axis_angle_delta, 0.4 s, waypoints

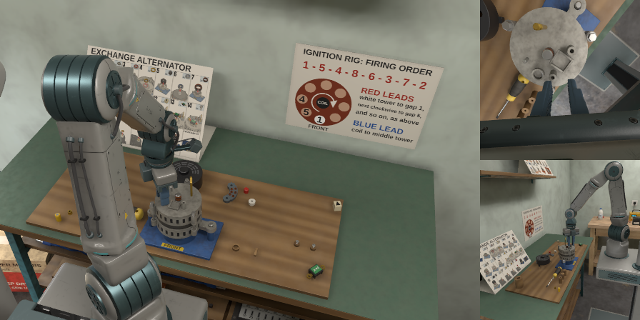R 375 55 188, 1 0 -100, -77 -64 0, 22. Base. Camera -416 -314 1087, 73 17 -67, 26 -96 4

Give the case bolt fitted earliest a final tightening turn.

position: -0.1 -3.7 0.0; rotation: 0.00 0.00 1.00 43.5
base: 0.0 0.0 0.0
